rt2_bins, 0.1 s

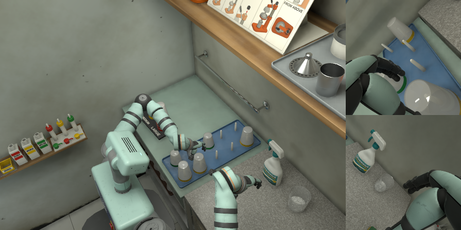R 410 -298 439, 0 0 -100, 100 0 0, 81, tips 13 -10 103, 18 89 104, 3 90 105. L 460 136 135, 0 0 -100, -98 -20 0, 73, tips 13 4 104, 18 -82 105, 3 -82 105. Base. Camera 5 -737 1478, 26 64 -72, 87 -48 -12

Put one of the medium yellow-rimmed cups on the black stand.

0 128 128 128 128 128 128 0 128 128 128 128 128 128 128 128 128 129 128 128 128 128 128 23 128 128 128 128 128 128 128 128 128 128 128 128
